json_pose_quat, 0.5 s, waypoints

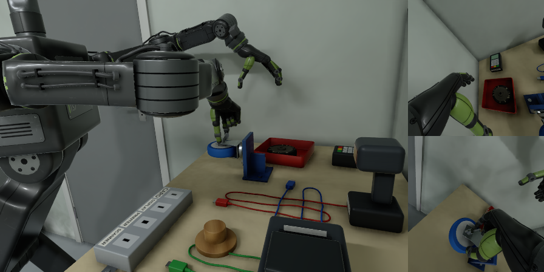R 477 77 125, 0 -1 -100, 48 87 0, 33, tips 15 14 124, 15 81 126, 6 44 74, -10 40 66, -21 39 59. L 628 182 260, 0 -1 -100, -100 10 0, 96, tips 15 19 119, 21 -113 120, 4 -113 122, -13 -114 118, -28 -111 98. Base. Camera 375 -684 351, 6 96 -28, 99 -8 -8
{"right": {"position": [0.477, 0.077, 0.125], "rotation": [0.002, 0.250, 0.968, -0.002], "gripper": 0.033, "thumb": [0.015, 0.014, 0.124], "index": [0.015, 0.081, 0.126], "middle": [0.006, 0.044, 0.074], "ring": [-0.010, 0.040, 0.066], "little": [-0.021, 0.039, 0.059]}, "left": {"position": [0.628, 0.182, 0.260], "rotation": [0.004, 0.672, -0.741, 0.003], "gripper": 0.096, "thumb": [0.015, 0.019, 0.119], "index": [0.021, -0.113, 0.120], "middle": [0.004, -0.113, 0.122], "ring": [-0.013, -0.114, 0.118], "little": [-0.028, -0.111, 0.098]}, "base": [0.000, 0.000, 0.000]}

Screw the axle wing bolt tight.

{"right": {"position": [0.477, 0.089, 0.122], "rotation": [0.002, 0.250, 0.968, -0.003], "gripper": 0.019, "thumb": [0.015, 0.021, 0.123], "index": [0.015, 0.072, 0.125], "middle": [0.007, 0.044, 0.073], "ring": [-0.010, 0.041, 0.065], "little": [-0.021, 0.039, 0.060]}, "left": {"middle": [0.004, -0.113, 0.121], "little": [-0.028, -0.110, 0.097]}}
